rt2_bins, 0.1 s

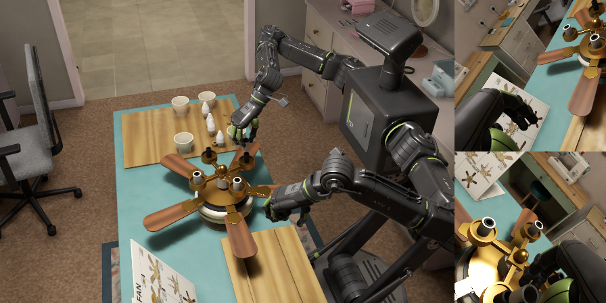R 432 -97 278, 0 0 -100, 95 32 0, 18, tips 15 29 124, 24 60 125, 5 63 125, -10 43 56, -22 42 51. L 433 346 368, 0 -1 -100, -82 57 0, 49, tips 15 -15 124, 24 -78 125, 6 -79 126, -9 -40 66, -22 -39 60. Base. Camera 709 1088 1220, -14 -77 -63, -98 21 -4

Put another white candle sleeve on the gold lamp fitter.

0 128 130 127 128 128 128 248 128 128 128 128 128 128 128 128 128 128 128 128 128 128 128 128 128 128 128 128 128 126 128 128 128 128 128 128 128 128 128 128 128 128 128 128 128 128 128 128
